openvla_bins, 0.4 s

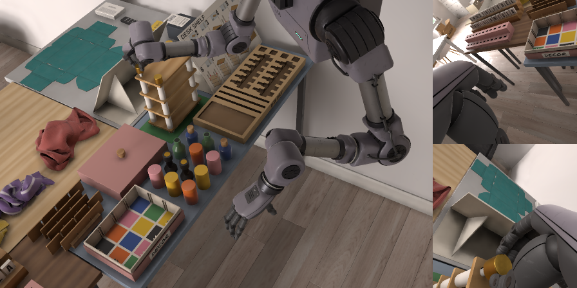R -284 -286 1716, 20 58 79, -68 -50 54, 23, tips 15 28 124, 22 66 125, 5 65 125, -12 43 55, -28 40 51. L 93 195 1232, 18 69 71, 96 -28 3, 96, tips 15 12 123, 26 -105 124, 5 -106 125, -16 -106 122, -40 -102 103. Base. Camera 1377, -9 -66 -75

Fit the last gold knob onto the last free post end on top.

129 130 129 127 127 129 21 128 128 128 128 128 128 128 128 128 128 128 128 128 128 128 128 128 128 128 128 128 255 128 128 128 128 128 128 128 128 128 128 128 128 128 128 128 128 128 128
